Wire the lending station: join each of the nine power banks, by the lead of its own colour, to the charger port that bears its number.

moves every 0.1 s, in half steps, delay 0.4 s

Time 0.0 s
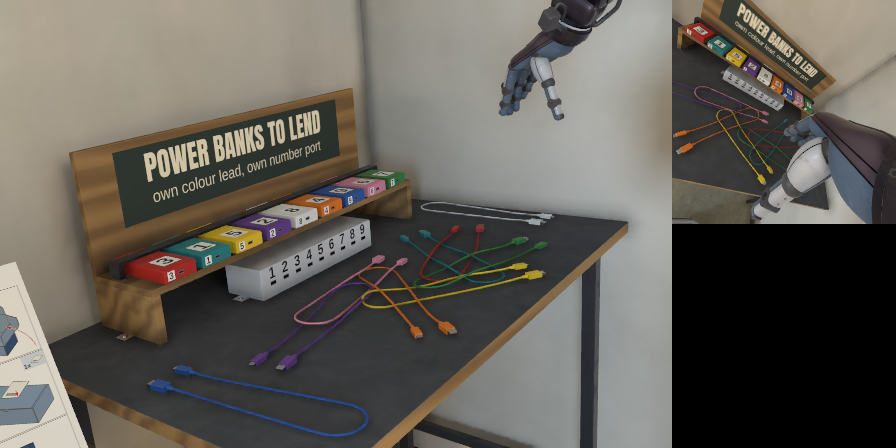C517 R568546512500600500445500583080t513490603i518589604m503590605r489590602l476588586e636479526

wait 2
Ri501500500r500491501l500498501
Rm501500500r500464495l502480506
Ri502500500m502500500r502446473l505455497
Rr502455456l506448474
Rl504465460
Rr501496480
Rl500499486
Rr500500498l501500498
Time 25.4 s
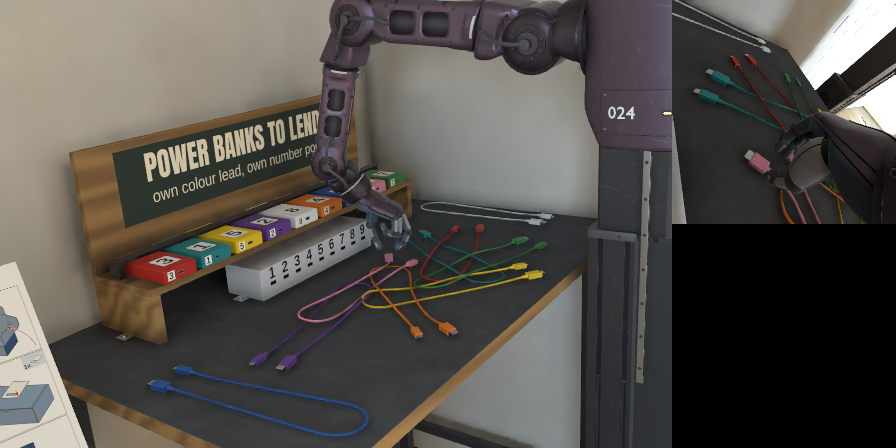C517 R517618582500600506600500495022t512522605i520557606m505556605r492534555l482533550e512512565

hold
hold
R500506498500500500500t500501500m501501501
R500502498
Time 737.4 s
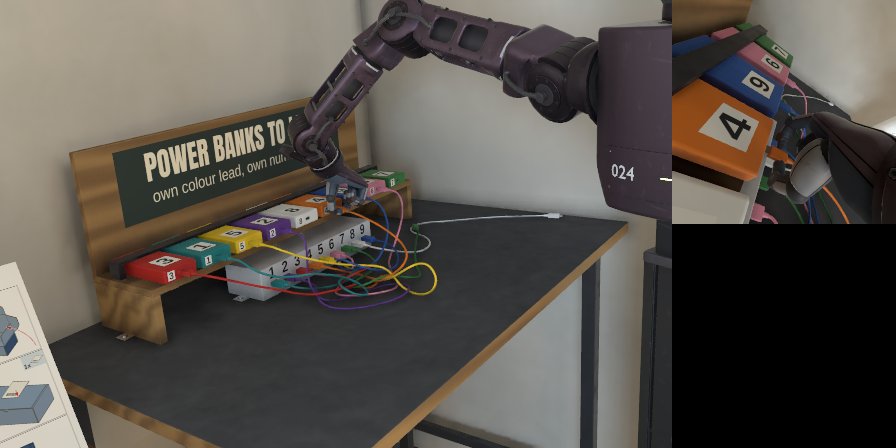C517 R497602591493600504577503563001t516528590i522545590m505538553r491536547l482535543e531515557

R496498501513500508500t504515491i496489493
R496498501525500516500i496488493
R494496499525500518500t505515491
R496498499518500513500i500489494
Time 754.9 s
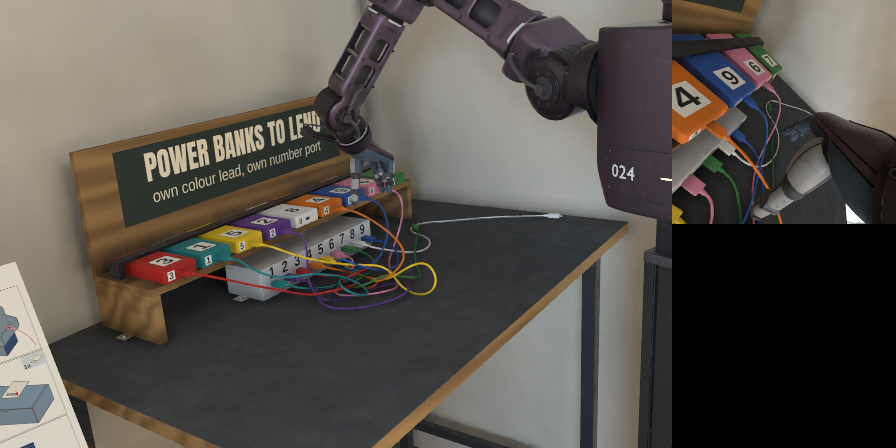C517 R510590581500600500561500579080t513490603i520588605m506590605r492534555l482533550e538494551

B449501500
B452501500
B461501500
B475501500
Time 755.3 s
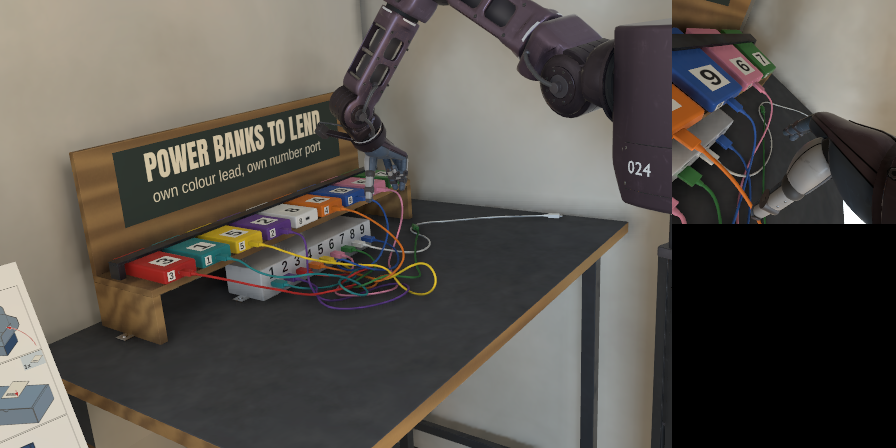C517 R523590588500600500561500579080t513490603i520588605m506590605r492534555l482533550e551494558

hold
hold
hold
hold
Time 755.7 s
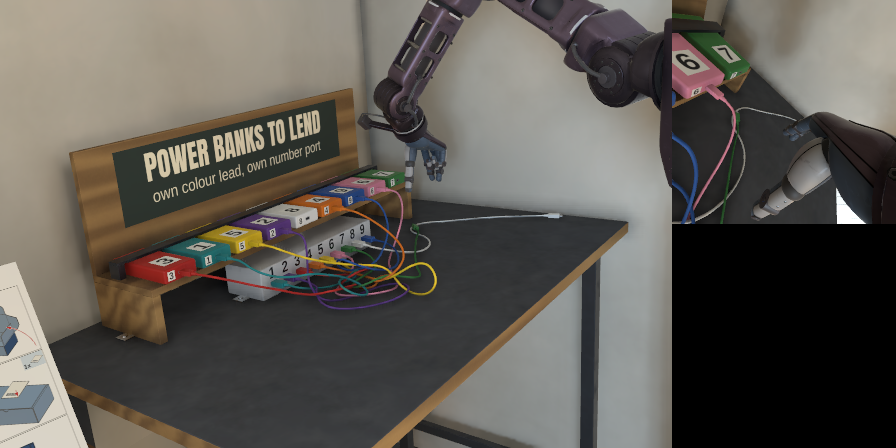C517 R539590597499600499561501579080t513490603i520588605m506590605r492534555l482533550e566494567

hold
hold
hold
hold
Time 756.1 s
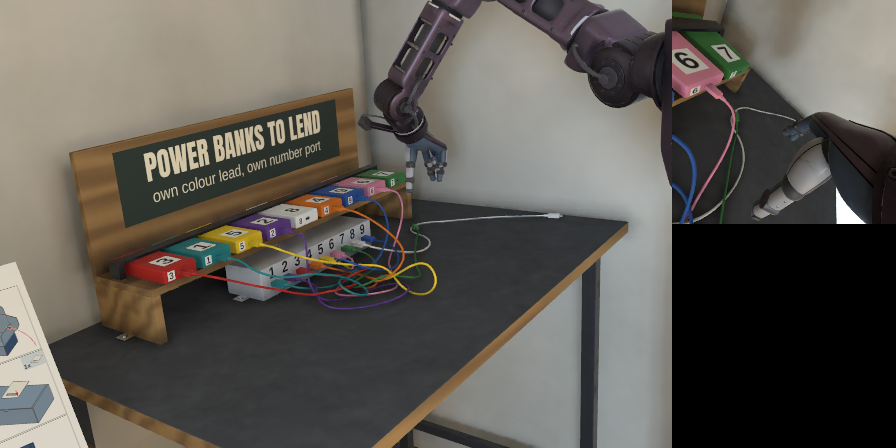C517 R537590596500600500561500579080t513490603i520588605m506590605r492534555l482533550e565494567

R513500506500496500500t500511501i500494501m500493500
R529502520500490500500t500517501i500488501m500488500
R550502537500482500500i500489500m500488500
R566504550500476500500t499512500i500493499m500488500
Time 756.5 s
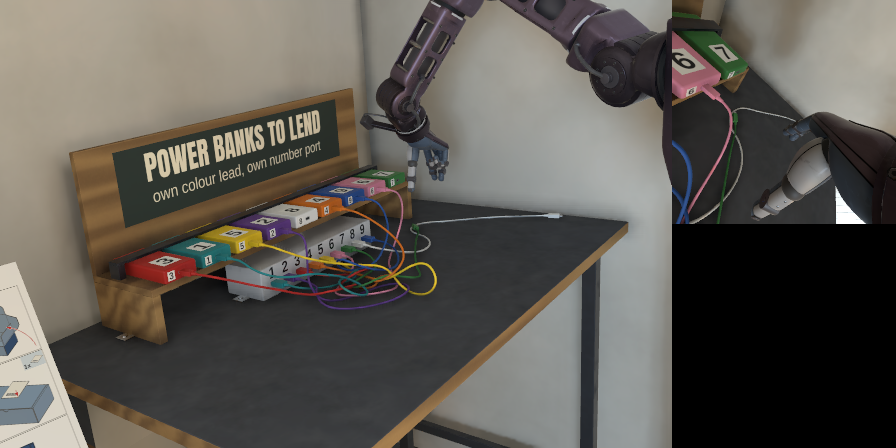C517 R538590596500600500561500579080t513490603i520588605m506590605r492534555l482533550e566494567

R578504561502472500500t499514500i500493499m500488500
R583504564502470500500t500516500i500489500m500488500
R585504564502468500500t500514500i500489500m500488500
R585504564502468500500t500510500i500488500m500488500
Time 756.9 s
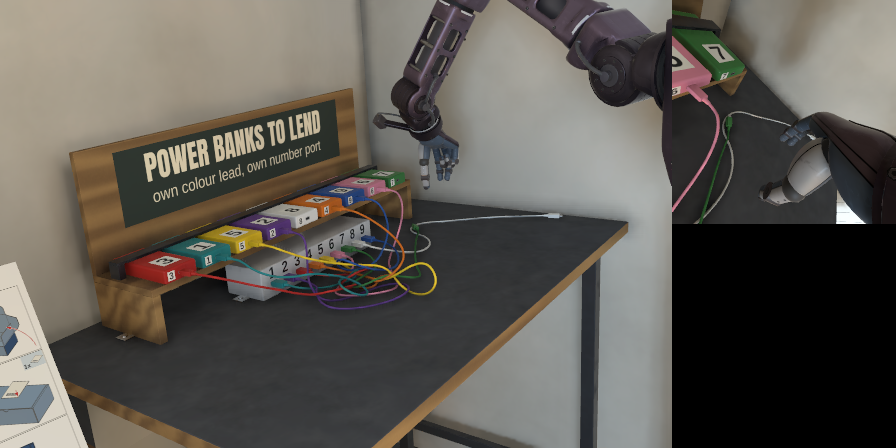C517 R547591604500600499551501586057t513506604i520576606m505577605r492534555l482533550e570491568

R585504564500470500500t500502500i500488500m500488500
R585508564500470500500t500502500i500494500m500495500
R578524561502474500500i500494500m500496500
R571542556502478500500t500503499i500498499m500498499
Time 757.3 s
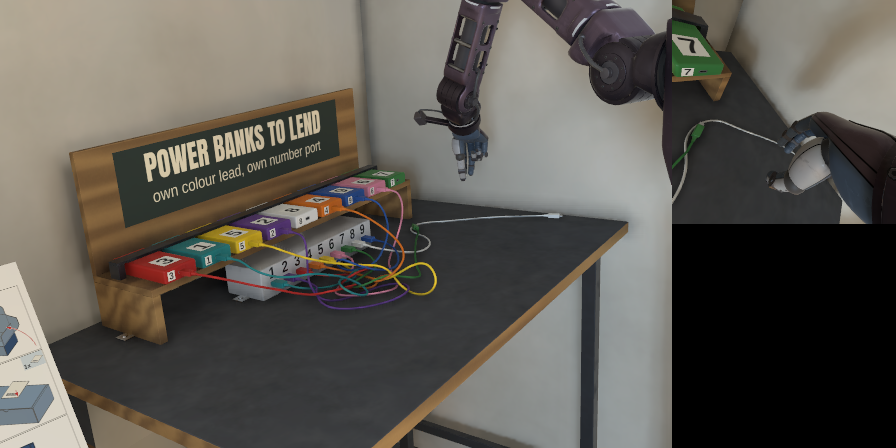C517 R565592618500600500530500595027t512522604i520564606m505562605r492534555l482533550e576489570

R549562541502486498500t501507498i500496499m500496498r500500498l500500499
R528574526t500501500i500498500m500498500r500499500l501500500
R512560514504498499500t501504499i500497499m500497499r500500499l500500499
R505540507t501507498i499495499m500496499r500500498l501500498
